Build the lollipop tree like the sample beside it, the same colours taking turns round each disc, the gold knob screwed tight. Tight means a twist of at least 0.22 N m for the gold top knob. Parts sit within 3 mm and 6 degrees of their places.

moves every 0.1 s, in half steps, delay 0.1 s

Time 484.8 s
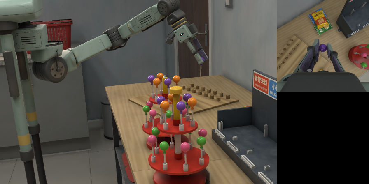C517 R557576603547586480460501409022e471558674

R443464404498524500500e521486468
R440466402500524500500e523486464
R441470404500524500500e521480462
R443474404500524500500
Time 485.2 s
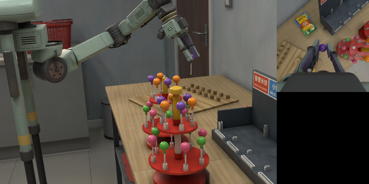C517 R545568583542586472445500417022e475555668

R440478402498526500500
R441482404498524500500
R449496417500522500500
R457512430500518502500
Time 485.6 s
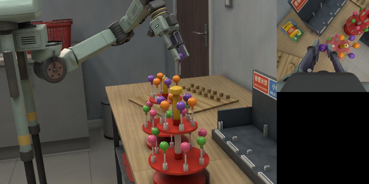C517 R533563563537586465431500428022e479551659

R476528461498510502500
R492534487498504500500
R500524500
R500510502
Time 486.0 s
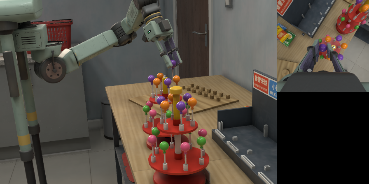C517 R527568553533586462425500434022e482552655

hold
hold
R502510500498500498500
R502522500495500497500
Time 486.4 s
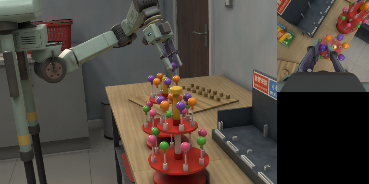C517 R527569553533586462425500434022e482553655

R500530500493500497500
R498530500
R500528500
R500524500
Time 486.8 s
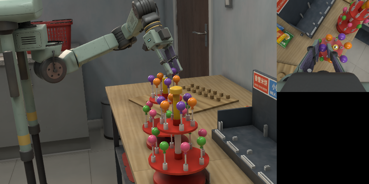C517 R527575553535584459425499434022e482557658

R500516500
hold
hold
hold
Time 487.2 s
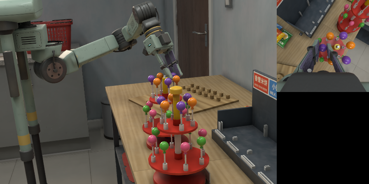C517 R527578553535584459425499434022e482559659

R500500500500500500512
hold
hold
hold
hold
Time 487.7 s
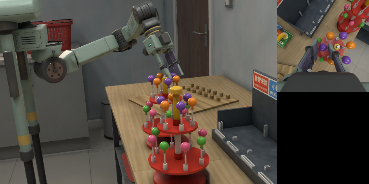C517 R527578553535584459425499434034e482559659

hold
R500488500
R500468500
R499456504500496500500
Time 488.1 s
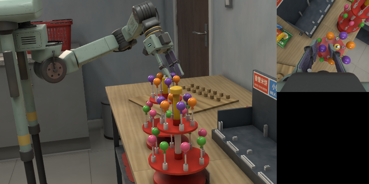C517 R527577553535584459425499434034e482559659

R500460510502488502500
R499474520505480503500
R499486531505470505500
R498496537505464505500
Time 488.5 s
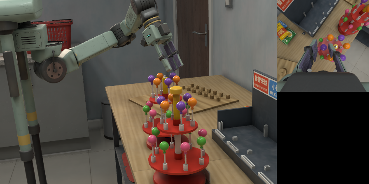C517 R527569555537585463430499428034e480552658

R498502539505462505500
R498506539505462507500
R498508537503462510500e492482501
R498508539503462510500
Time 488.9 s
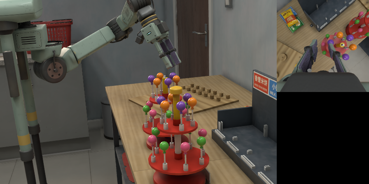C517 R526569563541588477452499412034e477546659

R498510539503462508500
R498512539503462508500
R498512537503462508500
R498514537503462510500
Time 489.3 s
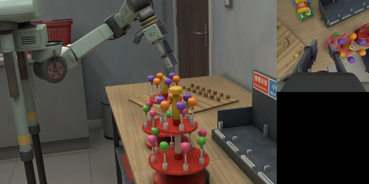C517 R526571572540591490478499402034e475543660

R496514539502462510500
R496514539499464508500
R498514539499462508500
R498516539499462508500
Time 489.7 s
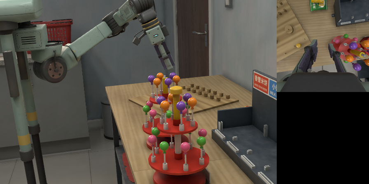C517 R525574580536593501505499400034e473540661

R498518537499462508500
R496518537499462508500
R496518537497462509500
R498518537497462509500
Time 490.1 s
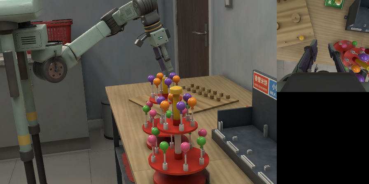C517 R525578588528595509533499406034e471539663

R498518537495462509500
R496520537495462509500
R496522539495462507500
R498522537495464507500
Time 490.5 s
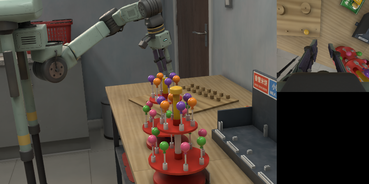C517 R524582595519597513558499419034e469540665

R497522535495464507500
R497522535495462507500
R496524537495462505500
R496524537493462505500
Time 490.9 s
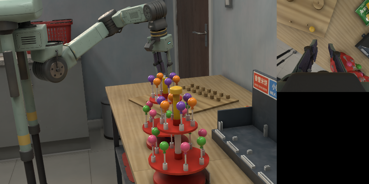C517 R523586602512598513576500435034e467541669

R496526537493462505500
R498528537492462503500
R497530535492464503500
R497532535492462503500
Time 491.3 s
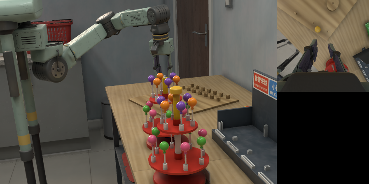C517 R522592611505599510592500461034e464544675

R497534535492462503500
R498540537492462501500
R498544537492462501500
R497554533492466499500
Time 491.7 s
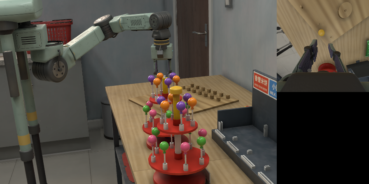C517 R522600618500600505599500488034e460548681

R498566529494472499500
R499568518496482501500
R499558508498490500500
R500536500
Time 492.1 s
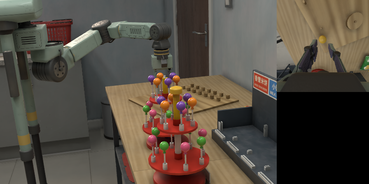C517 R521612624500600500600500509034e456554686

R500514500
R500502500
hold
hold
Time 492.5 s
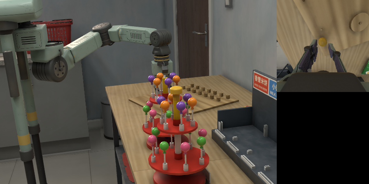C517 R521617624500600500599500510034e456556687

R500500500500500500512
hold
hold
hold
hold
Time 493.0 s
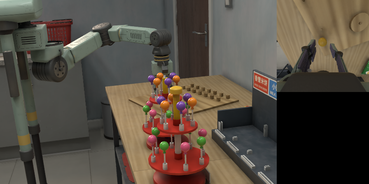C517 R521617624500600500599500510047e456556687

hold
R500506498
R498520498
R498532500
R500540500
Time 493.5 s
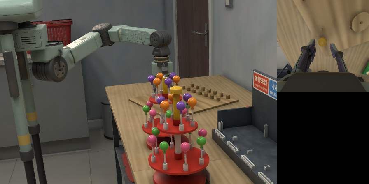C517 R521619624500600500599500510046e456557687

R500540500
R500534500
R498522500500502500500
hold
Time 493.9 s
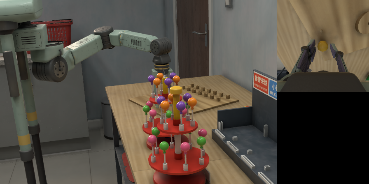C517 R521627624500600500599500510046e457561688

R500502500
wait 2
R500500500500500500460
R500500500500500500460
R500500500500500500460
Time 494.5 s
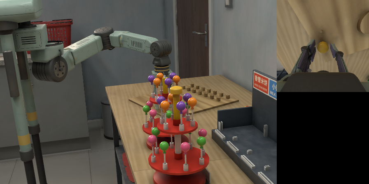C517 R521628624500600500600500509046e457561688

R500500500500500500460
R500500500500500500465
hold
hold
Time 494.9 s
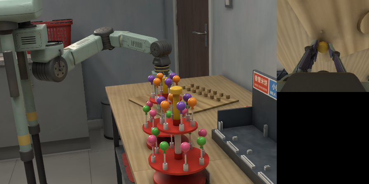C517 R521628624500600500600500509032e457561688

hold
R500488500
R500468500
R501444494500494500500
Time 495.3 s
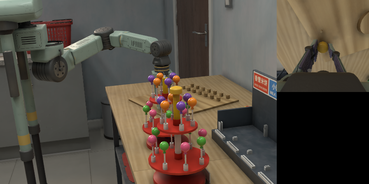C517 R521628624500600500600500509031e457561688

R499426482500484500500
R500420472500474502500
R498426464499468504500
R500436458498464502500
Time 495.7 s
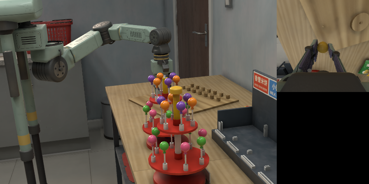C517 R521613621500600500598500520031e457553685

R499442456498462502500
R499448456498462502500e522482472
R499450456498464502500e527500476
R502454457498462502500e524494474
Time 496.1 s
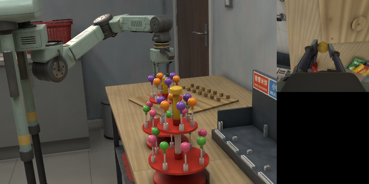C517 R521602613498600499591502542031e461546679

R500456458498462502500
R499458456498462502500
R499458456498464502500e518488473
R500460458498464500500e522500474
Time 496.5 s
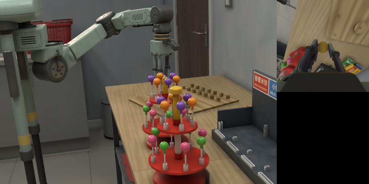C517 R521591603497600497573504568031e465543673

R500462458498462500500e516492475
R500464458498462500500e514484472
R499462456496462501500e518492473
R501464455496462501500e520494471
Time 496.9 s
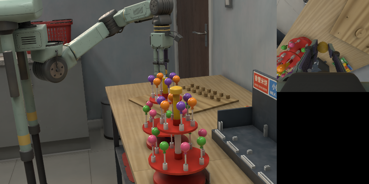C517 R521584595497600495555506583031e469541667

R501466455496462503500
R499466456498462500500e511480468
R499466456498462500500e516492469
R500468458498462500500e516494469
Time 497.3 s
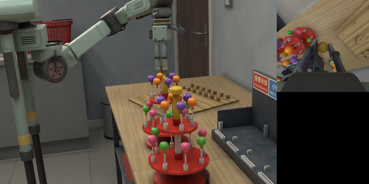C517 R521575584498600492527508596031e472538661

R501470455496462501500e514492470
R499470456498462498500e516496469
R500472458498462498500e513494468
R500472458498462500500e511492466
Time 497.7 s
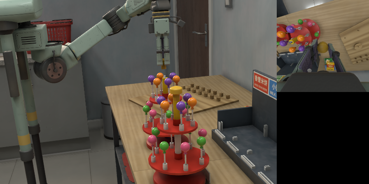C517 R521569576500600490503510599031e475537654

R502474457496462501500e515496465
R499474456498464498500e513496466
R499478456498462498500
R499478456498462498500e502482463
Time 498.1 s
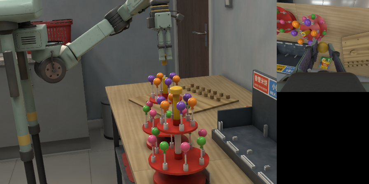C517 R521563566504599489472512595031e478536646

R500480458498464498500e508494462
R500482458498464498500e510498462
R502486457498462498500e510496462
R501488455498462498500e512500460
